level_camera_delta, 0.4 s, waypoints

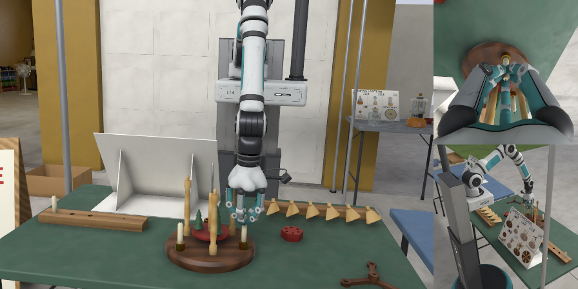R 88 415 967, -1 100 1, -86 0 -52, 8, tips 0 -11 146, 11 -3 147, 7 10 146, -8 10 147, -11 -4 147. Base. Camera 529, 1 22 98, 100 -3 0

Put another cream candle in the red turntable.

R500513500500500501492t500517490i478508485m485482484r514478483l524508483 B500500500
